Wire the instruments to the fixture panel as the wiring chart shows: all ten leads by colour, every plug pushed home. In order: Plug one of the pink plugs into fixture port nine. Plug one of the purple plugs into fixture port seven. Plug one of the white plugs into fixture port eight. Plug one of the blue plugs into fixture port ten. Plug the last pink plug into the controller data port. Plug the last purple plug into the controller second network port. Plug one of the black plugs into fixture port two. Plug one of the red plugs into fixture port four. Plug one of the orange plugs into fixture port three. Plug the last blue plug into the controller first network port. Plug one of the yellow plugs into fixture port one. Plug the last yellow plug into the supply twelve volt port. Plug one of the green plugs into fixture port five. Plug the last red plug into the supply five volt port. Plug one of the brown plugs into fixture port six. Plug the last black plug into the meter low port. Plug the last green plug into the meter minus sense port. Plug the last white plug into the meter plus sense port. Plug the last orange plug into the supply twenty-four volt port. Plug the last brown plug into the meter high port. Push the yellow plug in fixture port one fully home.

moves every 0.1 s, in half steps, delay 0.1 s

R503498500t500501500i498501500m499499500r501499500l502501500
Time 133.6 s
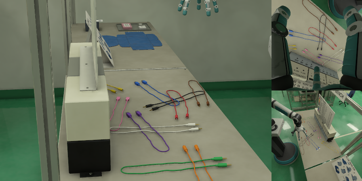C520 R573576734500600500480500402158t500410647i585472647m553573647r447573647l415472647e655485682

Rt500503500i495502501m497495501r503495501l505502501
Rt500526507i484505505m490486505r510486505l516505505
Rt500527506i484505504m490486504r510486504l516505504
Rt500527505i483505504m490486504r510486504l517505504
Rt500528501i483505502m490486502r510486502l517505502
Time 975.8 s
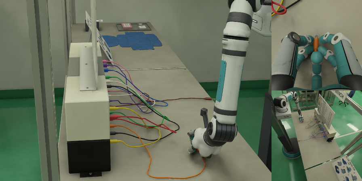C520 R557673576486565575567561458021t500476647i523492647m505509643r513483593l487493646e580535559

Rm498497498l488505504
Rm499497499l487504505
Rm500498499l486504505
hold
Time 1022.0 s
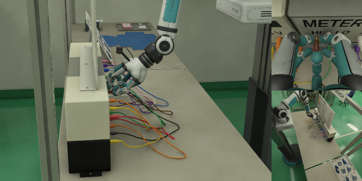C520 R480631615425566491546561564029t500476646i524493647m510520643r513483593l479498644e552493640

R514504505500498503500m501497502
R509502505m501498502l501497501
hold
R501498501l501499500
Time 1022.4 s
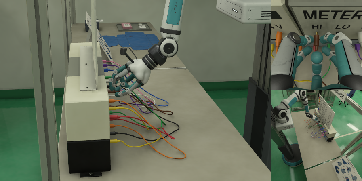C520 R482632616424564491545562565028t500476647i524493646m511517646r513483593l480494646e553494639

R501498501
Rm497494500l507502500
Rm495492498l509502498
Rm494491497l510503497
Rm493490495l511503495
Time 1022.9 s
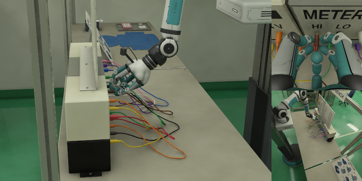C520 R482632615424565491545562565024t500476647i524493646m508512646r513483593l487496646e553494639

Rm493491495l511503495
Rm493490494l510504495
Rm492490493l510504495
Rl510505494
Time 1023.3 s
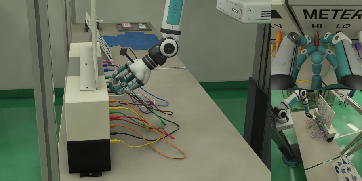C520 R482632616424565491545562565020t500476647i524493646m506506644r513483593l492496645e553494639

hold
hold
R496498502
R490498502
R489496503
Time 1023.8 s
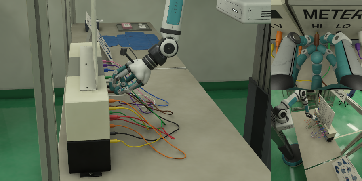C520 R482632615424565491545562565020t500476647i524493646m506506644r513483593l492496645e552494639

R487494502
R486492501
R486494501
R487494499
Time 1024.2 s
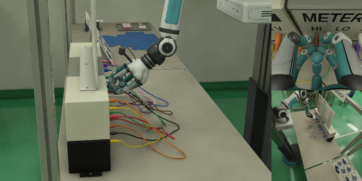C520 R481632616424565491545561565020t500476647i524493646m505507645r513483593l490498645e552494639

hold
Rl512502493
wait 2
R487496499
R482496499
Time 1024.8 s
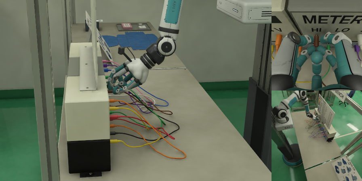C520 R481632616425565491545561565020t500476647i524493646m504508645r513483593l490498645e552494640

R480496498
R480494498
hold
R487496499
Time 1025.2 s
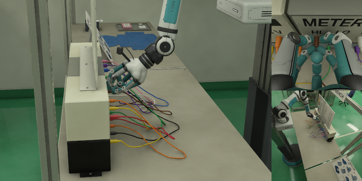C520 R479631615425565491545561565021t500476647i524493646m503508644r513483593l490499645e552494640

R492500500
R497502500
hold
hold
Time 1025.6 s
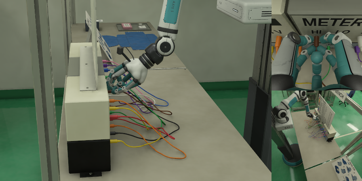C520 R480632615425565491545561565020t500476647i524493646m504507644r513483593l490497645e552494640

R494498500
hold
Rm503504500l495498500
Rm504506501l493498501
Rm504506500l493498500
Rm505505500l493497500
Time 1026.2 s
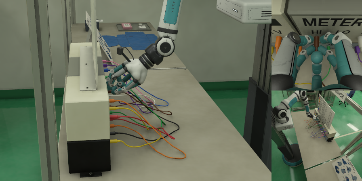C520 R479632615424565491545562565023t500476647i524493646m507511644r513483593l486496645e552494640

Rm505505500l493498500
Rm504505501
Rm502503502l498499502
Rm500501502l501500502
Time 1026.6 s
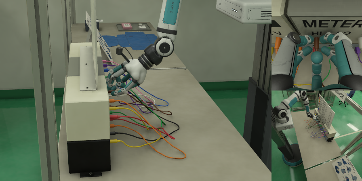C520 R479632615424564491545562565028t500476647i524493646m512517645r513483593l479494645e552494640

hold
hold
Rm500499500
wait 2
R506494503
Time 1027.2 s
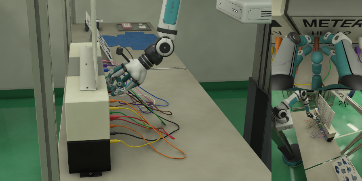C520 R479632615424565491545562565028t500475647i524493646m512517646r513483593l481494647e552494640

R510486504
R520476505
R533470506
R550466502
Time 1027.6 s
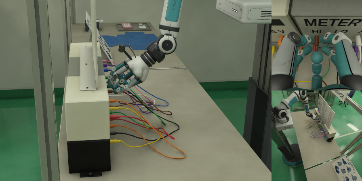C520 R483628616424564491545562565028t500475647i524493646m512516646r513483593l481494647e554490640

R565464498
R582466491497502503500
R596472485497504506500
R603476481497504509500
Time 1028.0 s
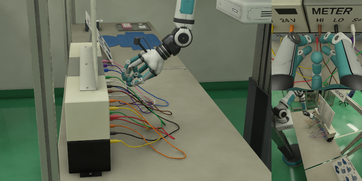C520 R497621614423563491544563564028t500475647i524493646m512516646r513483593l481494647e561483637

R607476479498502511500
R610476485498502514500
R610472490499502516500
R610470496499500518500
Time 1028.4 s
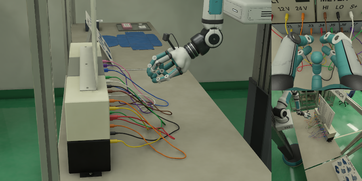C520 R523615610417555491539569562028t500475647i524493646m512516646r513483593l481494647e580479624

R608468499501498520500
R596470502501498520500
R581472504499498518500
R558480505499498513500
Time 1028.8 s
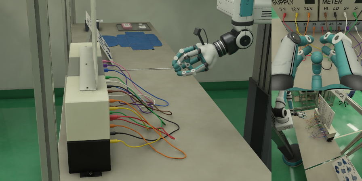C520 R542609610411544490529573562028t500475647i524493646m512516646r513483593l481494647e595480616

R535486503500500508500
R516494504
R504498501
hold
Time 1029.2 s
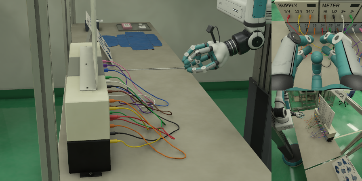C520 R549607610409539489524574562028t500475647i524493646m512516646r513483593l481494647e605481613

hold
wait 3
R499500504
hold
hold
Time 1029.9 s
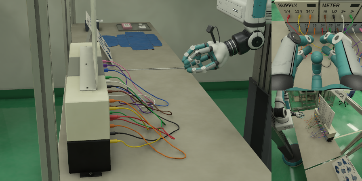C520 R549607610409539489525574562028t500475647i524493646m512516646r513483593l481494647e605481613

hold
R500506492
R498516479500500497500
R496532463501500496500
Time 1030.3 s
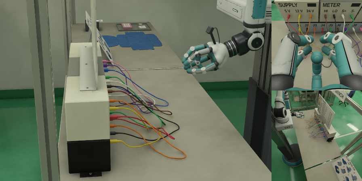C520 R548608609409539489525574562028t500475647i524493646m512516646r513483593l481494647e605481613

R494544451500500494500
R492554438500498492500
R490562428500498492500
R486566427501500493500
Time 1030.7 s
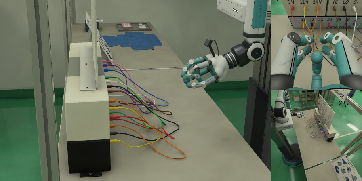C520 R547621594411544489528573563028t500475647i524493646m512516646r513483593l481494647e604491608

R482566431500500492500
R476566434500498492500
R472566439500498492500
R468564443501500493500
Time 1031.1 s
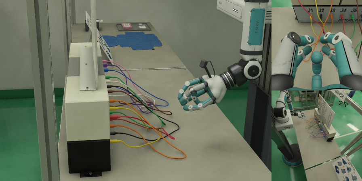C520 R542636579413549490533570563028t500475647i524493646m512516646r513483593l481494647e600505604

R463560446501500493500
R459556453500498494500
R453552459498498496500
R448546468
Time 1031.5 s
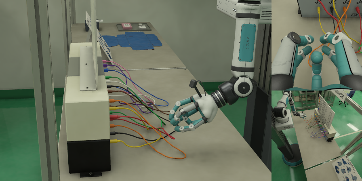C520 R533649568415552490535569564028t500475647i524493646m512516646r513483593l481494647e594519603

R442538474
R441530481
R443522488
R446516494
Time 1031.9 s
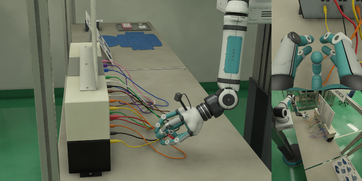C520 R521656563416553490535569564028t500475647i524493646m512516646r513483593l481494647e588527605

R447510495
R453506497
R457504499
R460502499
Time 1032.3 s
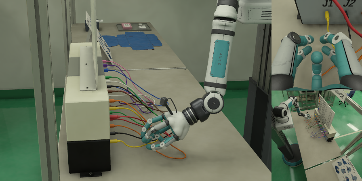C520 R510659562416553490535569564028t500475647i524493646m512516646r513483593l481494647e582533608

R463500499
R470498500
R476498502
R485496502
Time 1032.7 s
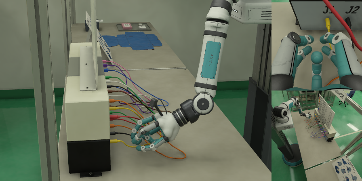C520 R502659561416553490535569564028t500475647i524493646m512516646r513483593l481494647e578536610

R490496502
hold
R500498503
hold
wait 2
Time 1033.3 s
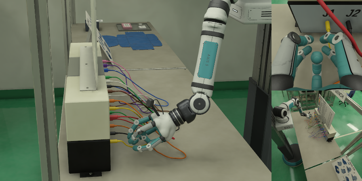C520 R500659561416553490535569563028t500475647i524493646m512516646r513483593l481494647e576537611

hold
R503496503
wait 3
R496496507
R491496513
R485496519
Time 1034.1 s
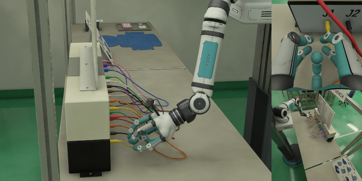C520 R500659561416553490535569563028t500475647i524493646m512516646r513483593l481494647e576536611

R481496523
R478498526
R480498525
R479500519
